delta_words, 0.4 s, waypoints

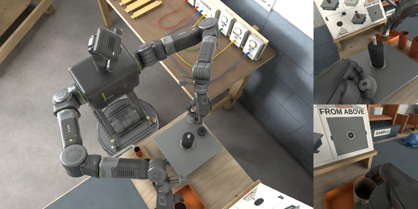R 43 1027 24, 50 86 -12, -24 0 -97, 51, tips 15 11 124, 21 76 126, 4 77 126, -13 70 121, -28 71 109. L 109 985 402, -36 91 -19, -43 1 90, 13, tips 18 -28 106, 17 -66 108, 7 -45 63, -10 -43 56, -22 -42 51. Base. Camera 1099, -4 90 43, 100 5 0

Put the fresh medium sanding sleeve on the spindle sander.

R left 19 up 32 away 5 open 23t500490500i500514500m500513500r500519501l500521499 L right 0 close 13t501489496i502510496m500500500r500500500l501501500 B500500500
